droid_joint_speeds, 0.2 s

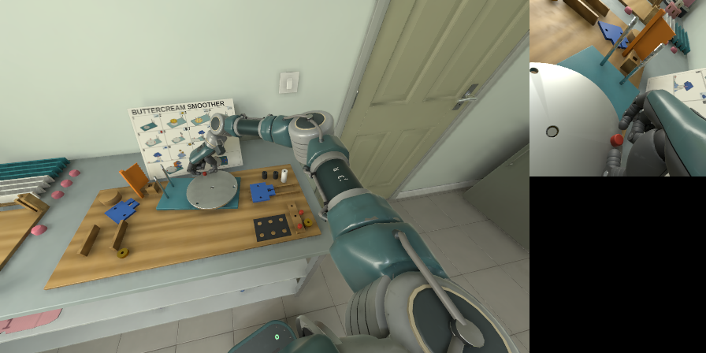R joints 90 27 -107 55 133 -53 -61, 675 -71 47, -1 1 -100, 29 96 1, 16, tips 17 25 107, 17 68 108, 6 43 74, -10 40 65, -21 39 59. Torso joints 707. Base. Head -29 46. Camera 126 -42 549, 61 -33 -72, -48 -88 0

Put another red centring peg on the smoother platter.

[0.19, 0.46, -0.05, 0.71, -0.15, 0.11, 0.24, 0.86, 0.000, 0.000, 0.003, 0.000, 0.005, 0.002, 0.000, 0.000, 0.000, 0.000, 0.000, 0.006, -0.002, 0.000, 0.006, 0.000, 0.000, 0.000, 0.00, 0.00, 0.00]
